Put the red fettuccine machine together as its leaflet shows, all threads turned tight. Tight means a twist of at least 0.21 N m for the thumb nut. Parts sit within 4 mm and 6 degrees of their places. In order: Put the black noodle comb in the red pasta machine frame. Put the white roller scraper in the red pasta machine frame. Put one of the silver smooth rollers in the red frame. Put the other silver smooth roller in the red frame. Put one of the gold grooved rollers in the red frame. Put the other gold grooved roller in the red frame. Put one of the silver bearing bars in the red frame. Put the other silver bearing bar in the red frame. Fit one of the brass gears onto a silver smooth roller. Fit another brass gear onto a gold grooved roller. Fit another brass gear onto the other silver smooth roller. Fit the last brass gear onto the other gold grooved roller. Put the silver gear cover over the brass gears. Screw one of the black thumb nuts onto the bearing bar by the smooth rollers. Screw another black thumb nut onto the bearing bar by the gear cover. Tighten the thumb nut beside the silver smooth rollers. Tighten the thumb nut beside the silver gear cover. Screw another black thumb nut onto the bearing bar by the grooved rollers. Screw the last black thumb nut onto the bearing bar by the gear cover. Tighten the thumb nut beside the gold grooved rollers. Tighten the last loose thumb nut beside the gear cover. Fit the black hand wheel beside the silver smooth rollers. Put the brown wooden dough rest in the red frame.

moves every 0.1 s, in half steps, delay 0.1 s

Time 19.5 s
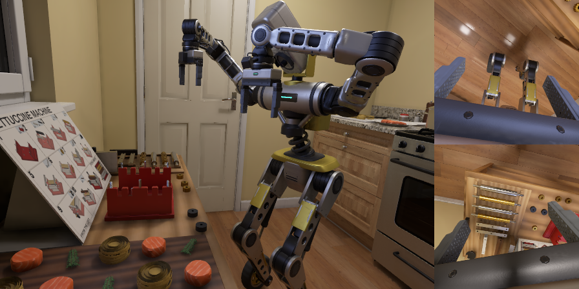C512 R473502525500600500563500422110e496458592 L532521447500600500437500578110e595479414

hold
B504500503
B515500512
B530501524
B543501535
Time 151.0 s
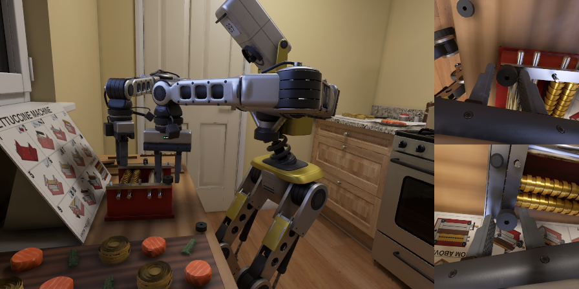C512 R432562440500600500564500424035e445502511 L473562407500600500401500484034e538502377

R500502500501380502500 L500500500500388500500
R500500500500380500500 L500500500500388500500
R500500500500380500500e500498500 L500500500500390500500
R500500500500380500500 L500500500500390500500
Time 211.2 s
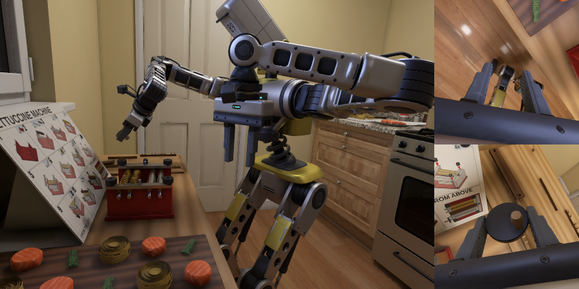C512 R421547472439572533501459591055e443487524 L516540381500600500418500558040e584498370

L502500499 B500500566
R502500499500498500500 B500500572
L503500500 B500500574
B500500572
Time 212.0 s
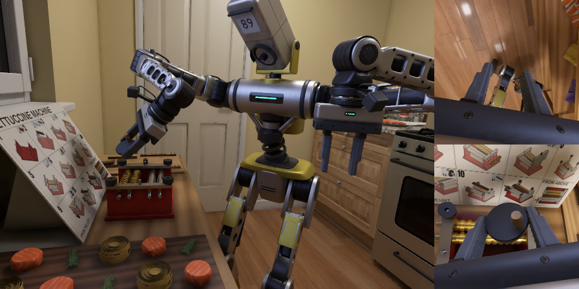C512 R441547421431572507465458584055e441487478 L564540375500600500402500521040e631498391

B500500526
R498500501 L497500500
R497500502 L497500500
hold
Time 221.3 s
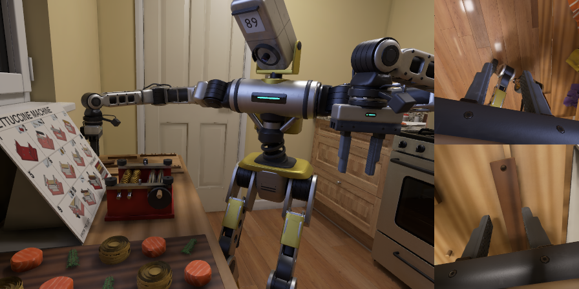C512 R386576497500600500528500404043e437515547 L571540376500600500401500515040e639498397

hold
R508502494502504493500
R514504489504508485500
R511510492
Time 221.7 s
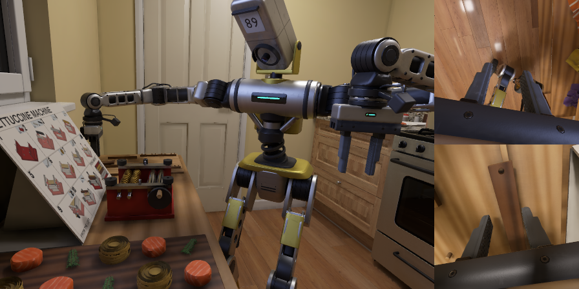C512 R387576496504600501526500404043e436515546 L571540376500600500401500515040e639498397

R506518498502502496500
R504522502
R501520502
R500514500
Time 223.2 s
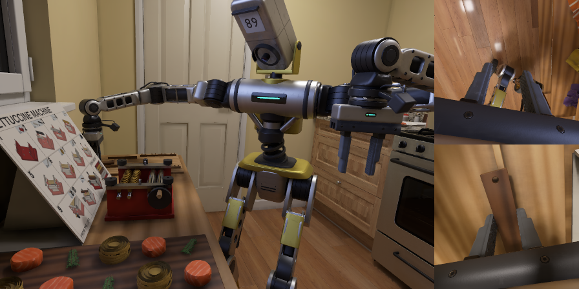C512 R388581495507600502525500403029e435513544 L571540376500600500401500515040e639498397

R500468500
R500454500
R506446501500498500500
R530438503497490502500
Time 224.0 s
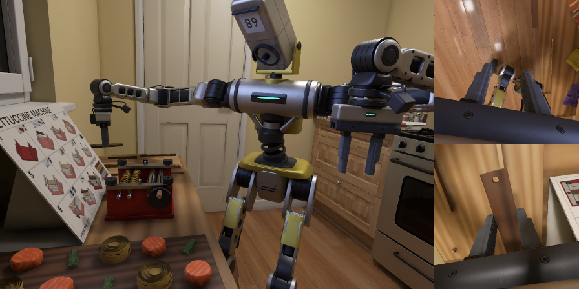C512 R399561495502600498537498407029e441518553 L571540376500600500401500515040e639498397

R604452449492462513500
R598462431496456511500
R591472418500450510500
R581482405503446508500
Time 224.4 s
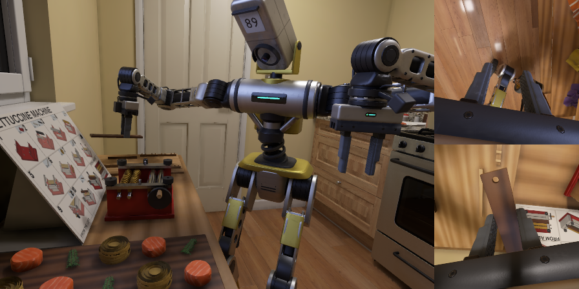C512 R421550485492599492561499421029e443519555 L571540376500600500401500515040e639498397

R574492396505442504500
R566500389509440498500
R561506386509442496500
R556514385508442494500e468438371
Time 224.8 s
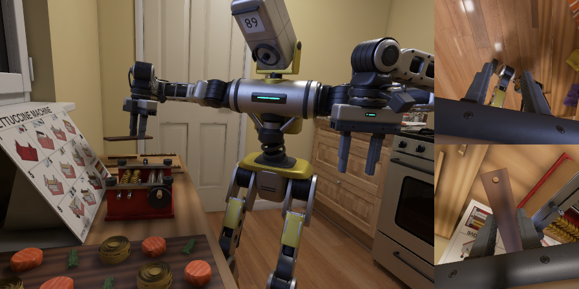C512 R437548464491599493588505452029e432508538 L571540376500600500401500515040e639498397

R552522387510442493500
R545526393508446494500
R539530405507450492500
R526530432504456495500
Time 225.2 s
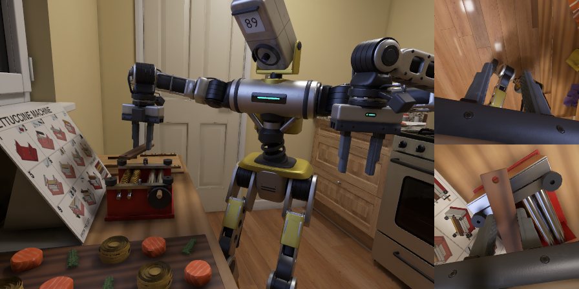C512 R448552441497600498600503492029e427497510 L571540376500600500401500515040e639498397

R517528459502466496500
R507518480499480498500
hold
R502502499
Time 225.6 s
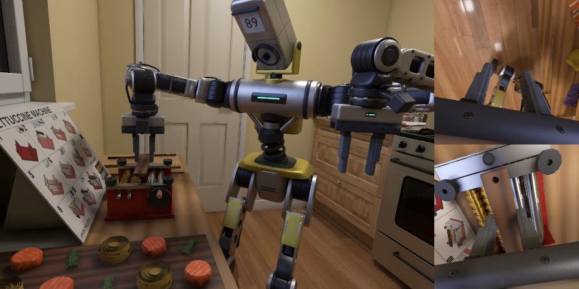C512 R451557431500600500599500517029e428497499 L571540376500600500401500515040e639498397

hold
hold
hold
R498502501
R497504502
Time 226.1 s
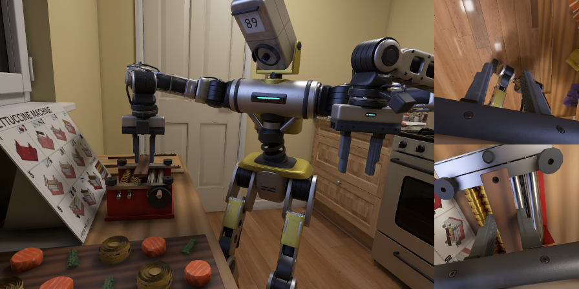C512 R452557430500600499598500517029e428497499 L571540376500600500401500515040e639498397

R497510502499500498500
R498516501
R500520500
R500520500
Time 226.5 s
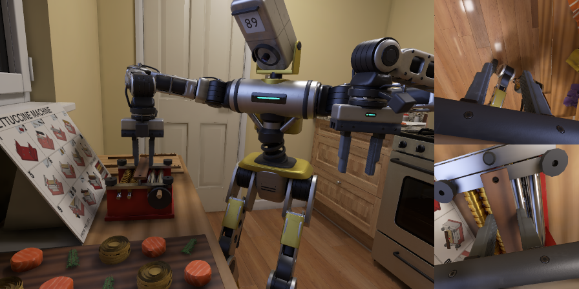C512 R451560431501600499598500517029e428498499 L571540376500600500401500515040e639498397

R500518500
R501516502
hold
hold
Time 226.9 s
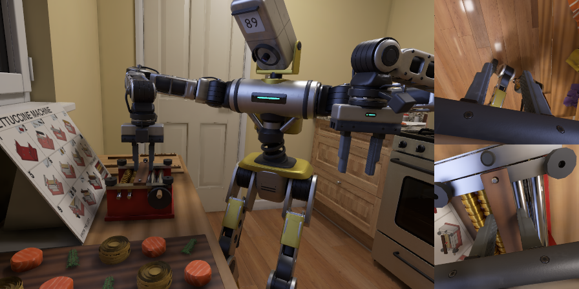C512 R451563431500600499598500518029e427499499 L571540376500600500401500515040e639498397

R501504502502500499510
R501504502502500499509
hold
hold
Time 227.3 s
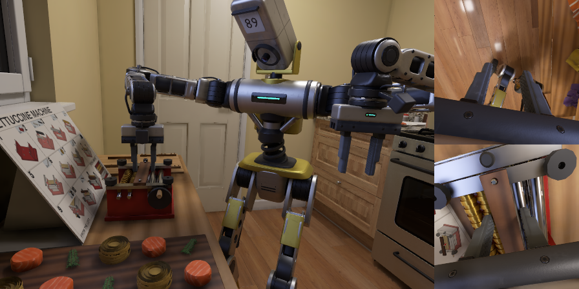C512 R451564431501600499598499518038e427499499 L571540376500600500401500515040e639498397

R499496498
R499478498
R502456503
R515434524498492501500e503472520
R528422547500486500500
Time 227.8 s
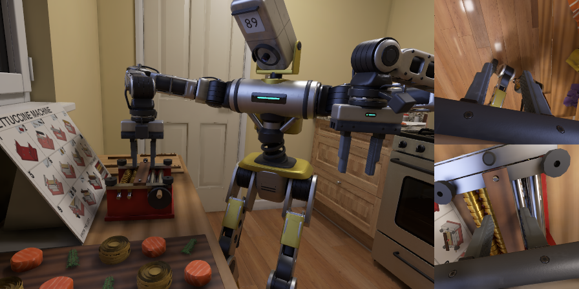C512 R451559431501600499598499518038e428498500 L571540376500600500401500515040e639498397

R538420564500482500500
R542428569501482502540
R536442558501486502540
R526458541502490499528
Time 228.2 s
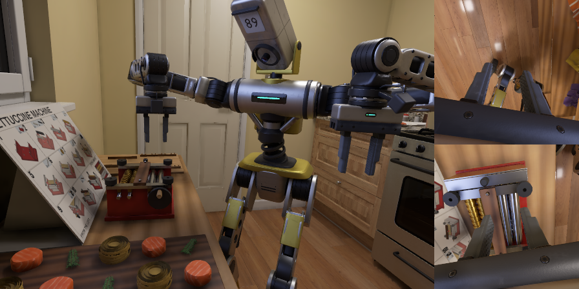C512 R459542443500600499596500529053e428493509 L571540376500600500401500515040e639498397

R514478522
R505494506502498499500
hold
hold
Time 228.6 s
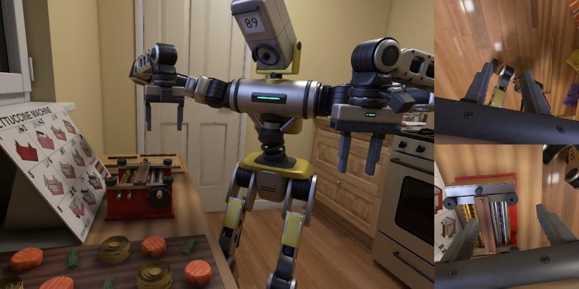C512 R462537449500600499594500534081e428493512 L571540376500600500401500515040e639498397

hold
hold
hold
hold
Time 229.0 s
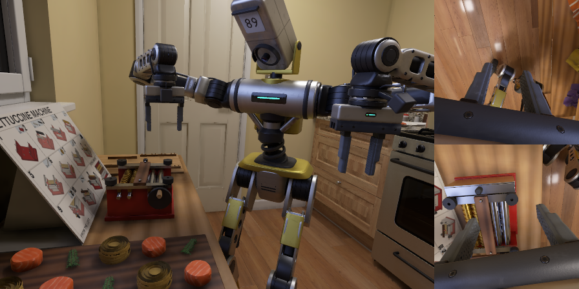C512 R462537449501600499594500534081e428493512 L571540376500600500401500515040e639498397

hold
hold
hold
hold
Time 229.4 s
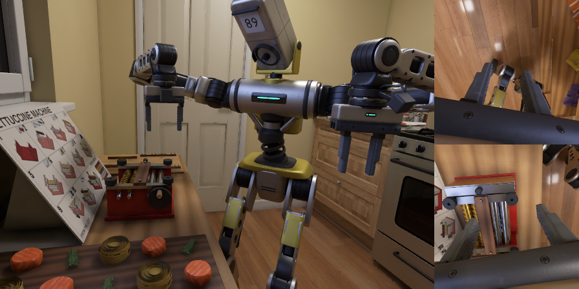C512 R462537449501600499594500534081e428493512 L571540376500600500401500515040e639498397

done
